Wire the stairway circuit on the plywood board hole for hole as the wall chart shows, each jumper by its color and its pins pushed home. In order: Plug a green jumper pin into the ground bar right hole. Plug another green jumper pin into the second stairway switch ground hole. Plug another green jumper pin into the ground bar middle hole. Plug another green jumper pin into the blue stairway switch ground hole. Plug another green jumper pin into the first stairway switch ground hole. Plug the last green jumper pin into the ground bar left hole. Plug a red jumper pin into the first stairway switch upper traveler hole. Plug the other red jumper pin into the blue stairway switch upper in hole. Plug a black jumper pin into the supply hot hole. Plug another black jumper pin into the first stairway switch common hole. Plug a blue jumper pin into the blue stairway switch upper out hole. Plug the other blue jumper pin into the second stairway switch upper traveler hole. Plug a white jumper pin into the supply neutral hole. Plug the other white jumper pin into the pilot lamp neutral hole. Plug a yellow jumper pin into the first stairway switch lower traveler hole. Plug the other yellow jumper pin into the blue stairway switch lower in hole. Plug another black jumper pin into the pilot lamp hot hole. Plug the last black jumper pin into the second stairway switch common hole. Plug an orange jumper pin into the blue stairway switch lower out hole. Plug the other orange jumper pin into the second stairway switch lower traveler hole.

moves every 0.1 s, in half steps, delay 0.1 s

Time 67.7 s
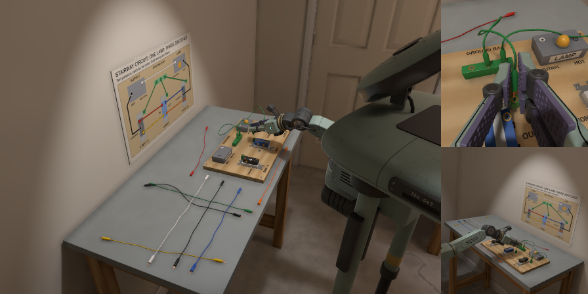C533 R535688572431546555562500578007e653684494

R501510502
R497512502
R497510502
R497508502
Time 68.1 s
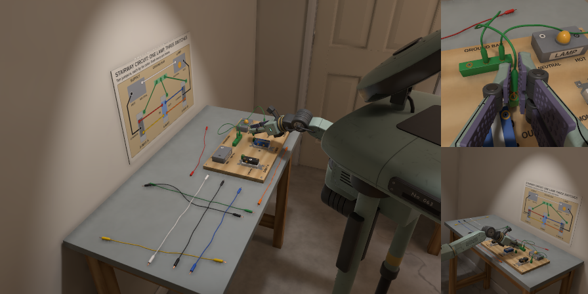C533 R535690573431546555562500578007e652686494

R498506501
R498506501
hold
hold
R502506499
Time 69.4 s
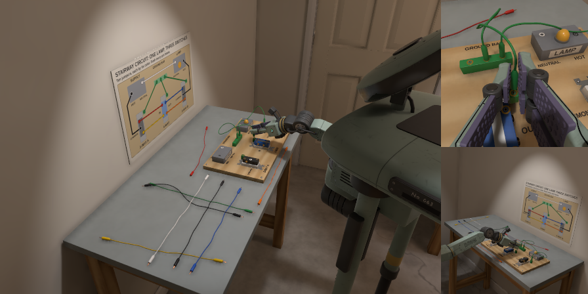C533 R536690571430545556562500578007e654687492

R505514496
R503520498
R503526498
R502528499
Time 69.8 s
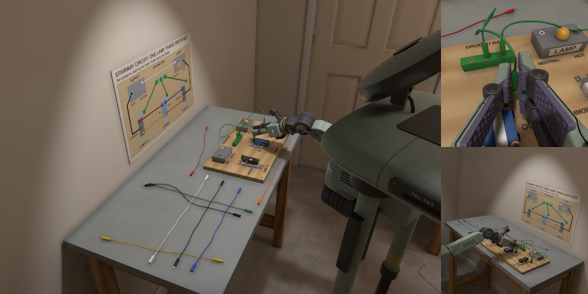C533 R537691571430544556562499578007e654688491

R498528501
R497526502
hold
hold
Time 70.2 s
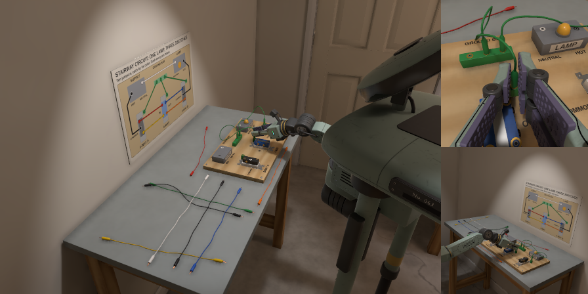C533 R537692571430544556562499578007e654689491

R498510501
R500502500496500498510
R500500500496500498506
hold
R500498500
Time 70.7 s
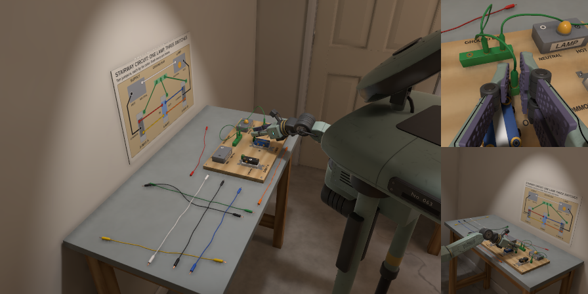C533 R537692571430546555562500578014e654688491

hold
R503498498
R509494493
R519488485
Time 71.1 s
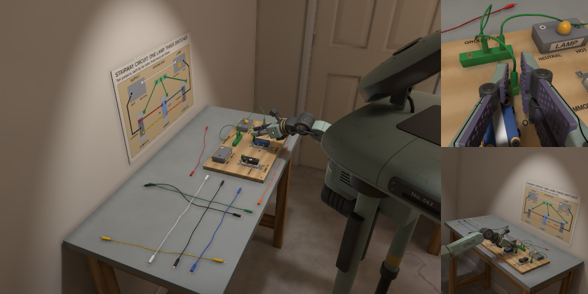C533 R538692570430546555562500578014e655688490

R525484480500500500503
R520482484499500498500
R514482489496500495500
R509476493491500489500
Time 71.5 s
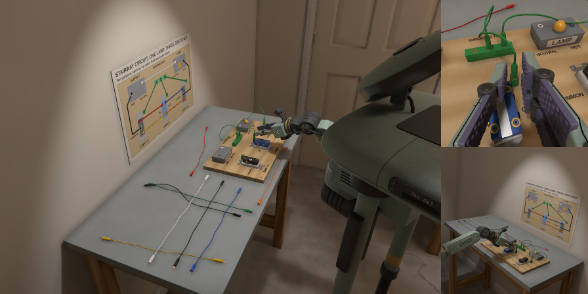C533 R542688567431547555562500578017e658685488

R509466493488500484500
R508456494483500478500
R506448495479500473500
R503446490478500472500
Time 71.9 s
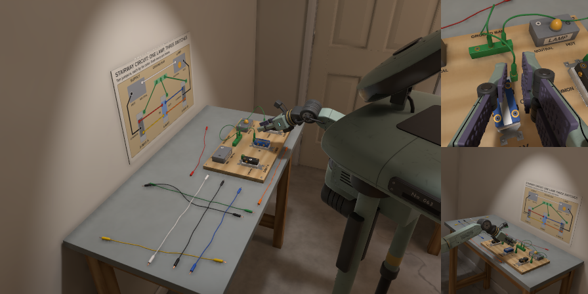C533 R544681565438561550563500578017e656667493

R499446483479498473500
R496448465480498475500
R491454446483496478500
R485466426487494480500
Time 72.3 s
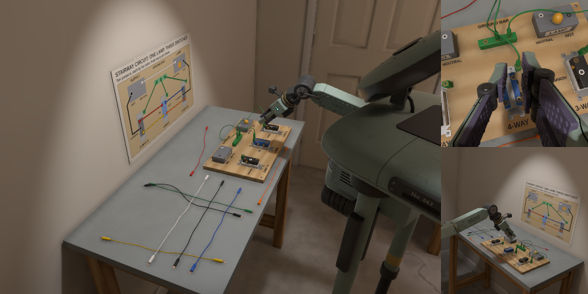C533 R544670560451578539562500579017e650649498

R481478411488492481500
R479488399486492483500
R478498395488492484500
R476502392488492484500
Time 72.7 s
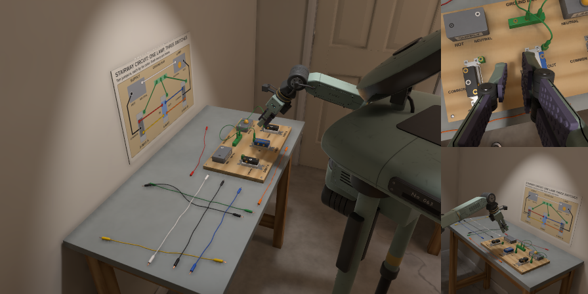C533 R540665541460587529558500582017e646639498

R478502390488492484500
R478502390489492483500
R477504393489492483500e463470514
R477504393488492484500e453486527
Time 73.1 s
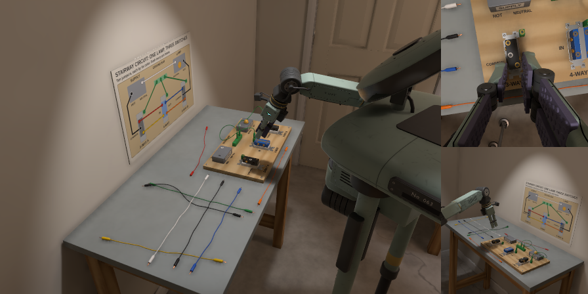C533 R535665518469593521553499585017e640631499

R477508396489492486500e442502540
R478520398490492485500e435504543
R478532400489492483500
R480546406489492483500e430498534
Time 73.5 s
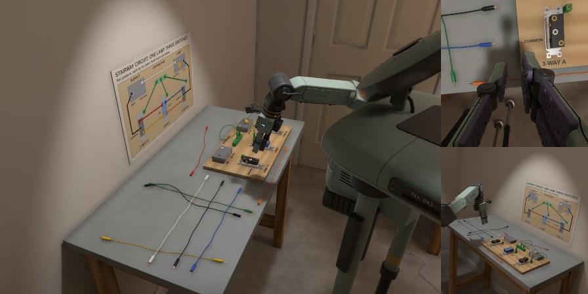C533 R530668496479597513548499588017e628629507

R482556412489492483500e423512541
R481564411489492483500e419508536
R482564415490492485500e412510531
R485558423493492485500e409522533
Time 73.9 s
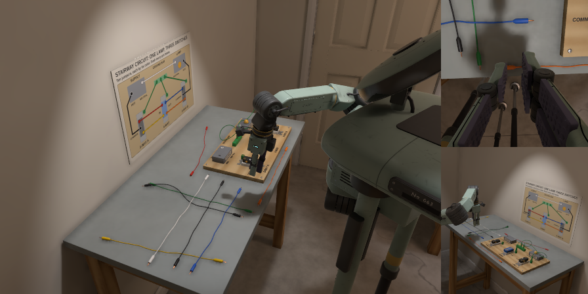C533 R526680478491599505543499590017e611630514

R486550434493494488500e420518525
R490536455493496491500
R494522469495498494500
R496510485
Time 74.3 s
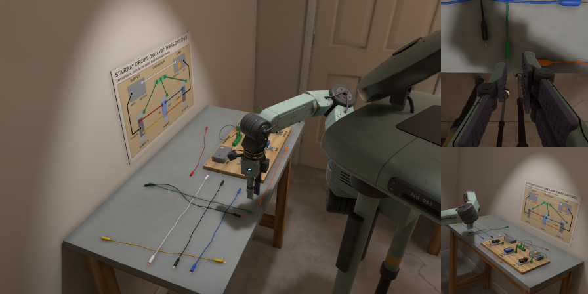C533 R524689466500600500540500592017e598632517

hold
R500500500
hold
hold
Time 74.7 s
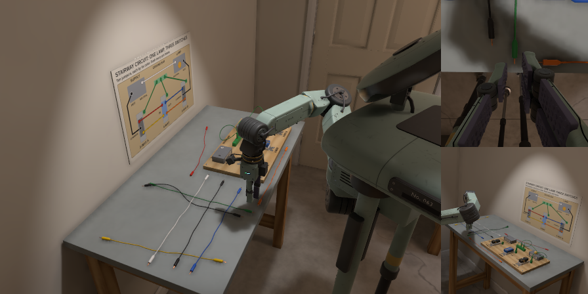C533 R524690464500600500540500592017e597632517

R496508501
R491518505
R485534507
R481546508
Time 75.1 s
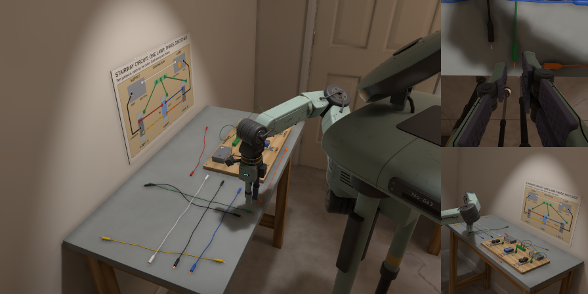C533 R522694465500600500540500592017e596633518

R481548508
R484544505
R492534503
R498524501
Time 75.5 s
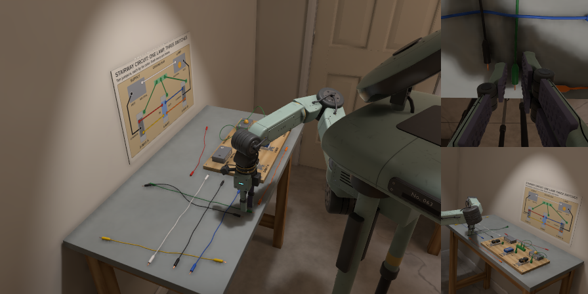C533 R519703466500600500540500592017e592637519

R500516500
R500508500
R500504500
R500504500500502500483
hold
